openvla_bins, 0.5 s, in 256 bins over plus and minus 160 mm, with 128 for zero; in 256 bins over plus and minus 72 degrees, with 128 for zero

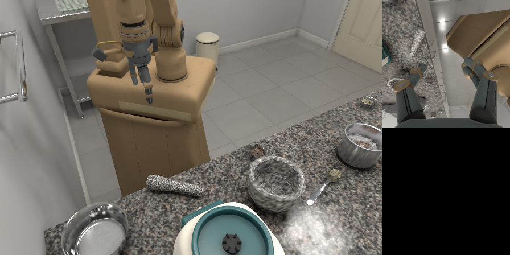R -112 -94 609, 0 72 70, -42 -63 65, 67, tips 0 -43 122, 10 38 123, -10 38 123. Camera 574, -2 -75 -66

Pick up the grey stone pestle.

162 189 120 131 60 66 140 128 131 128 128 125 128 128 125 128
